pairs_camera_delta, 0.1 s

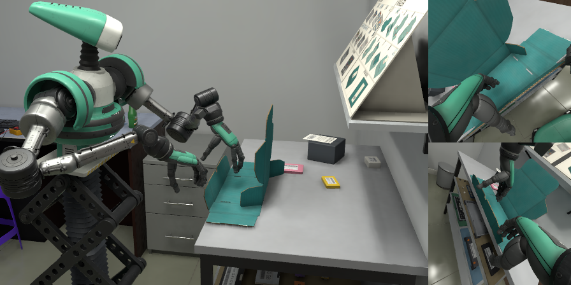R -81 125 1424, 13 92 36, 85 -30 44, 52, tips 15 13 124, 21 80 126, 4 81 125, -13 81 121, -28 83 109. L 20 69 1585, -24 90 36, -92 -33 20, 96, tips 15 12 123, 21 -106 124, 4 -106 125, -13 -107 122, -28 -104 102. Base. Camera 636, -1 -95 -30

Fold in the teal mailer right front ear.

R: position x=+0 y=+0 z=+0 grip=-1 thumb thumb_x=+0 thumb_y=+0 thumb_z=+0 middle middle_x=+0 middle_y=+0 middle_z=+0 ring ring_x=-1 ring_y=+0 ring_z=+0 little little_x=+0 little_y=+0 little_z=+0 | L: position x=-19 y=+27 z=+8 rotation rx=-0.5 ry=-2.2 rz=-1.9 thumb thumb_x=+0 thumb_y=+0 thumb_z=+0 index index_x=+0 index_y=+0 index_z=+0 middle middle_x=+0 middle_y=+0 middle_z=+0 ring ring_x=+0 ring_y=+0 ring_z=+0 little little_x=+0 little_y=-1 little_z=+0 | base forward=+0 left=+0 turn_left=+0.0
